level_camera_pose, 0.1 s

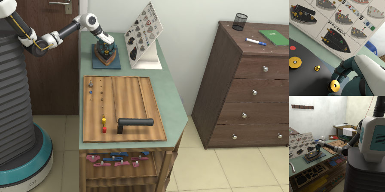R -103 904 1547, 0 100 0, 99 0 12, 28, tips 14 25 124, 24 68 125, 6 68 125, -10 40 61, -22 39 55. Base. Camera 979, 8 61 79, 99 -13 0
R474726637500600500599500512028t500500500i500500500m500500500r500500500l500500500 B500500500

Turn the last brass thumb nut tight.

R474726637500600500599500512026t501501500r500500503l501500502
